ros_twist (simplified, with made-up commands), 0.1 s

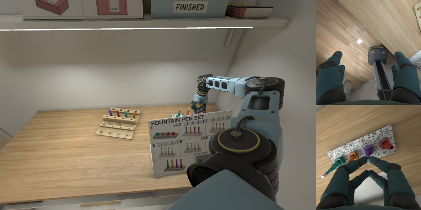R 331 -661 123, 1 -1 -100, -89 -46 0, 0, tips 19 -8 130, 19 9 131, -19 6 130, -19 -4 130. L 508 216 386, 0 0 -100, 0 -100 0, 112, tips 19 66 131, 19 -66 131, -19 -66 131, -19 66 131. Base. Head -46 41. Camera 110 -58 680, 52 -54 -66, -72 -70 0

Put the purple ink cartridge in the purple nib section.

right_twist: {linear: {x: 0.001, y: 0.004, z: 0.029}, angular: {x: 0.00, y: 0.00, z: 0.00}}
right_gripper: {position: 0.000}
right_thumb: {thumb_x: 0.000, thumb_y: 0.000, thumb_z: 0.000}
right_index: {index_x: 0.000, index_y: 0.000, index_z: 0.000}
right_middle: {middle_x: 0.000, middle_y: 0.000, middle_z: 0.000}
right_ring: {ring_x: 0.000, ring_y: 0.000, ring_z: 0.000}
left_twist: {linear: {x: 0.000, y: 0.000, z: 0.000}, angular: {x: 0.00, y: 0.00, z: 0.00}}
left_gripper: {position: 0.112}
left_thumb: {thumb_x: 0.000, thumb_y: 0.000, thumb_z: 0.000}
left_index: {index_x: 0.000, index_y: 0.000, index_z: 0.000}
left_middle: {middle_x: 0.000, middle_y: 0.000, middle_z: 0.000}
left_ring: {ring_x: 0.000, ring_y: 0.000, ring_z: 0.000}
cmd_vel: {linear: {x: 0.000, y: 0.000}, angular: {z: 0.00}}
head: {pan: 0.00, tilt: 0.00}
